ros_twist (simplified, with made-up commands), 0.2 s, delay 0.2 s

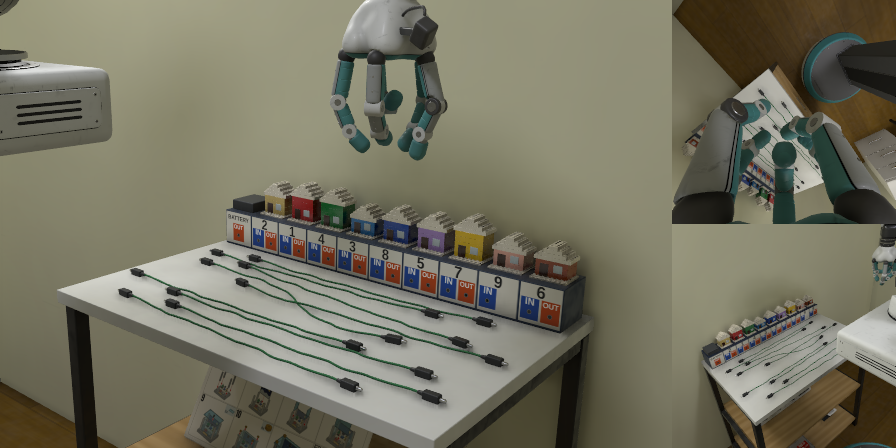R 357 -335 363, 0 0 -100, 0 100 0, 42, tips 0 -40 151, 7 -2 138, 15 21 148, 13 -17 93, -24 -8 148. Base. Camera -357 -831 504, 76 60 -27, 62 -78 2

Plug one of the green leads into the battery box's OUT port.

twist: {linear: {x: 0.000, y: 0.000, z: 0.000}, angular: {x: 0.00, y: 0.00, z: 0.00}}
gripper: {position: 0.020}
thumb: {thumb_x: 0.000, thumb_y: 0.074, thumb_z: -0.063}
index: {index_x: -0.040, index_y: 0.011, index_z: -0.057}
middle: {middle_x: 0.000, middle_y: 0.000, middle_z: 0.000}
ring: {ring_x: 0.000, ring_y: 0.000, ring_z: 0.000}
little: {little_x: 0.000, little_y: 0.000, little_z: 0.000}
cmd_vel: {linear: {x: 0.000, y: 0.000}, angular: {z: 0.00}}
